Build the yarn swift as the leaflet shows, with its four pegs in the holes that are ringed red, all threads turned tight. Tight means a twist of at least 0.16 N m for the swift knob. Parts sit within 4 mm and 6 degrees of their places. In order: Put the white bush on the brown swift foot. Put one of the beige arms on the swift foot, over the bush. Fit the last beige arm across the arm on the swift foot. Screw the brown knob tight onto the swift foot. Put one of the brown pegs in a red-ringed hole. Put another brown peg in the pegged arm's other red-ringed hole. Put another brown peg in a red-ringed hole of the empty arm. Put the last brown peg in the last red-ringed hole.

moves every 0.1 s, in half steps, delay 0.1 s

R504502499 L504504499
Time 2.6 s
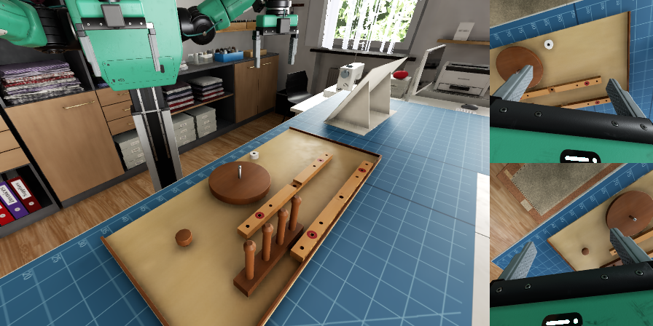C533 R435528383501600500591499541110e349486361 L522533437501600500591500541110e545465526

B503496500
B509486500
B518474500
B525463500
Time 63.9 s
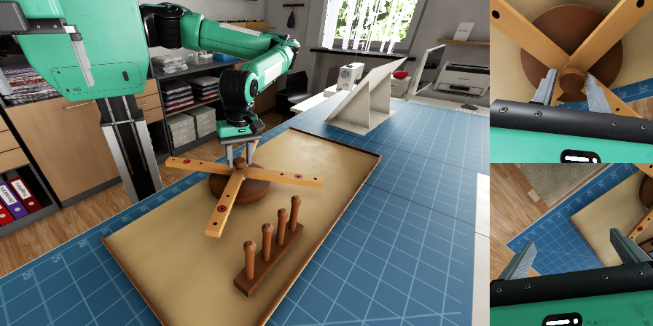C533 R415528351501600500591499541110e329486329 L496589383500600500409500459044e535532467

L502504499500386500500
L505504497500386500500
L504504499501386498500
L502504499501400498500e500502494
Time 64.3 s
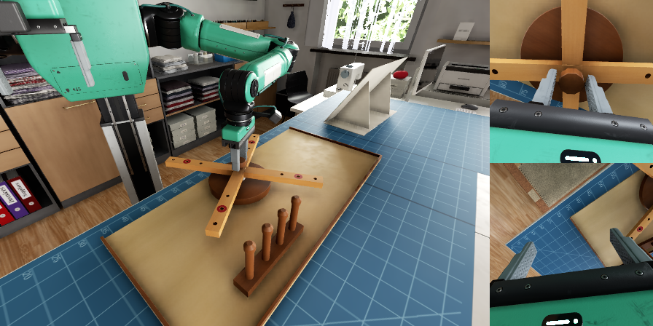C533 R415528351501600500591499541110e329486329 L496589383500600500483500401044e535534468

L501504498500426500485
L502504499500490500500
L502504499500556500500
L502506499499596502500
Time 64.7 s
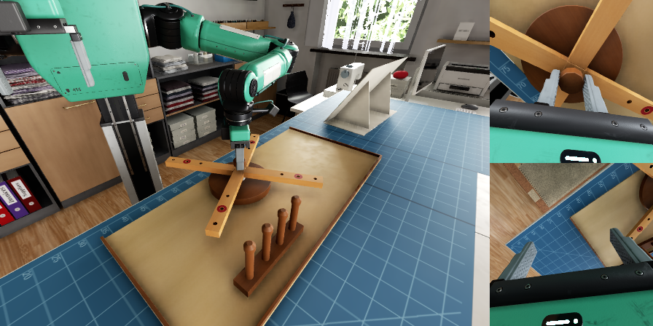C533 R415528351501600500591499541110e329486329 L496589383500600500502500400035e535535468

L502506499501612502500
L502506499502616501500e503482488
L502506499499618502500
L504506499499618502500
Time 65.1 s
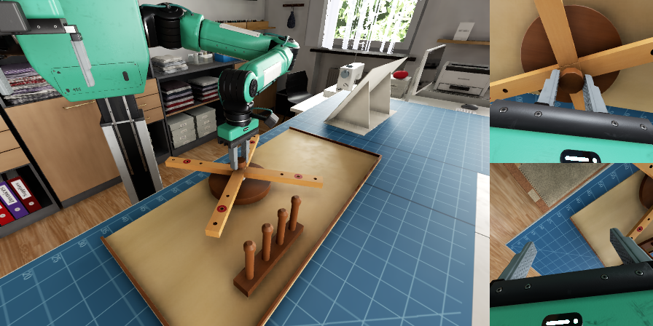C533 R415528351501600500591499541110e329486329 L496589383500600500427500432034e535532467

L504506499500616500500
L502508499501618502500
L502508499501618502500
L502508499499618502500
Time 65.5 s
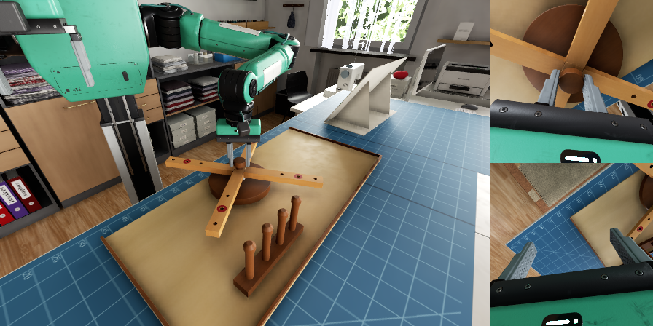C533 R415528351501600500591499541110e329486329 L496589383501600500401501514034e535531467

L502508499501616502500e502486492
L502508499501616502500
L502508499501618502500
L502508499501618502500
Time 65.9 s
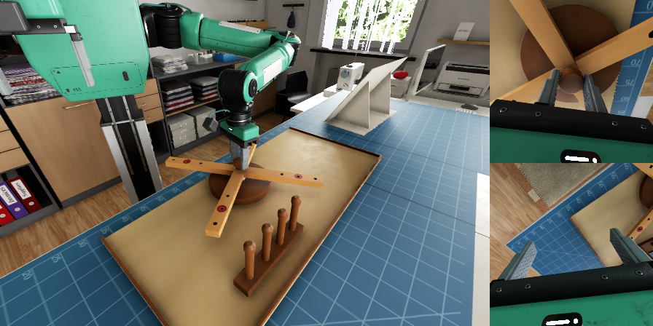C533 R415528351501600500591499541110e329486329 L496589383501600500449501586034e536529467

L502510499501618502500
L502510499501618502500
L502510499501618502500e501486490
L502510499504618501500
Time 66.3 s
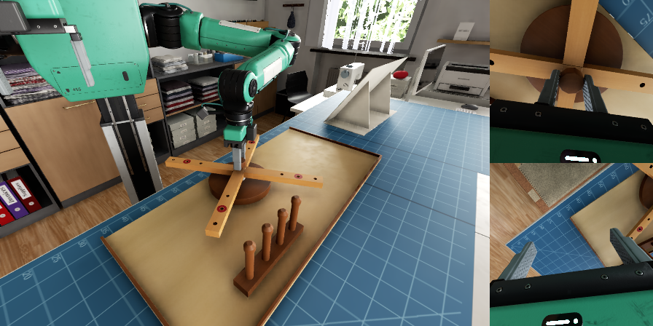C533 R415528351501600500591499541110e329486329 L496590383501600499546501589034e536527467

L502510499502616501500
L504510499502618501500
L504510499502616501500
L502512499502606501500
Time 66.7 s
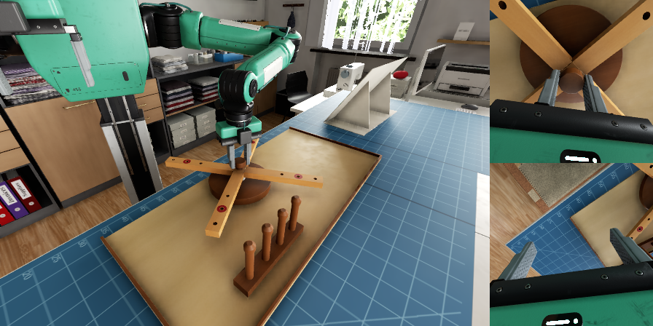C533 R415528351501600500591499541110e329486329 L496590383500600499595500532034e536526466

L502512499502588501500
L502512499502552501500
hold
hold
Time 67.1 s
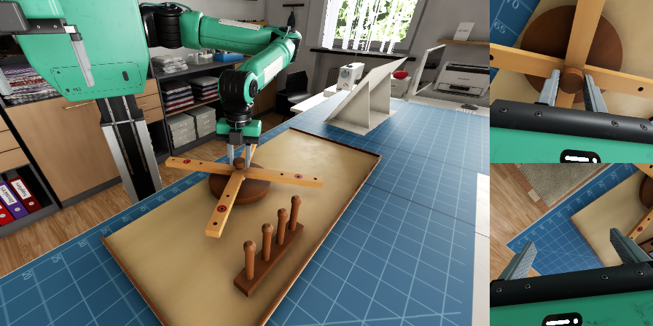C533 R415528351501600500591499541110e329486329 L496590383500600500598500481035e536526466

hold
L504510499500504500511
hold
hold
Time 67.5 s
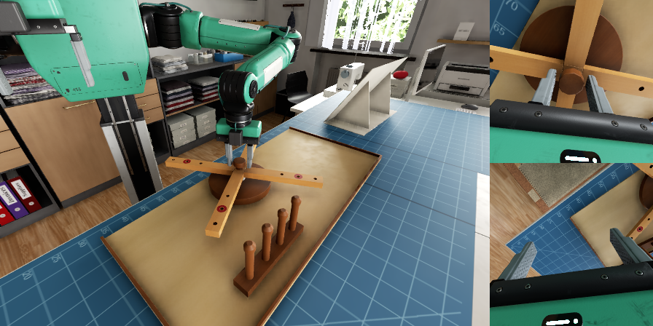C533 R415528350501600500591499541110e329486329 L496591383500600500598500480046e536526466

hold
L501498498
L501488498
L502466499e503478497
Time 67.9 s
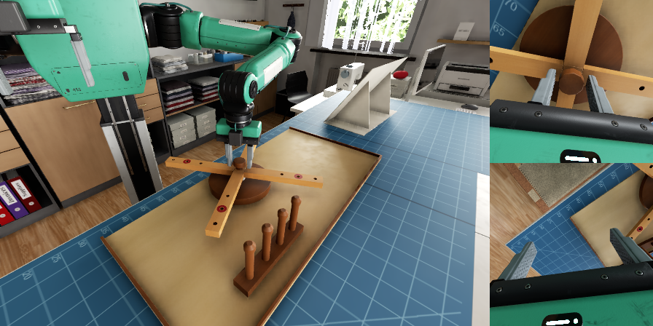C533 R415528351501600500591499541110e329486329 L495590383501600500598499479046e536526466

L505442497e504468495
L509436490502490501500
L516446480500476500500
L528468460500458500500
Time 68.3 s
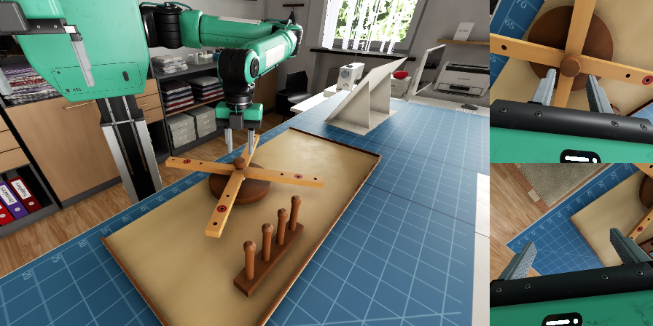C533 R415528351501600500591499541110e329486329 L496577382501600500599499485046e537521466

L542488439500436500500
L550502425500420500500
L553506421500414500500
L553504421500414500500
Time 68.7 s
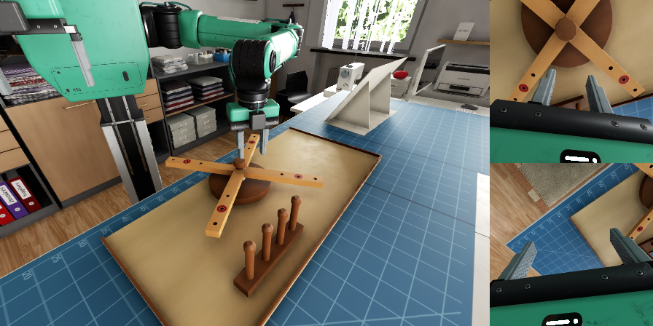C533 R415528350501600500591499541110e329486329 L505574368500600500594500535046e536521458

L553504421498414499500
L552504423498414499500e482492439
L554504424499414498500
L555506422501416498500
